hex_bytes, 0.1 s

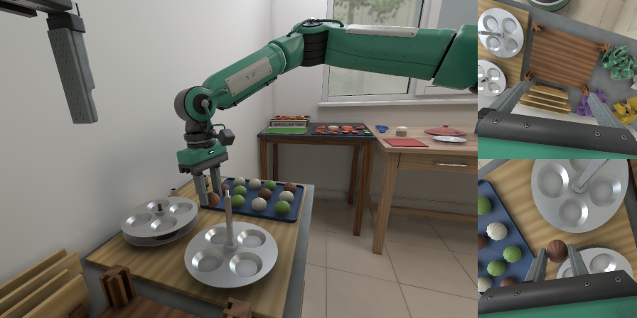R -78 238 468, 8 100 -5, -60 0 -80, 36. L -157 12 144, 0 100 0, -27 0 -96, 110. Base. Camera 1164, -2 31 95, 100 5 0

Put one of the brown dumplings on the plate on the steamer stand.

8A38F37F18097FF721AE8802805800800800800000800800800
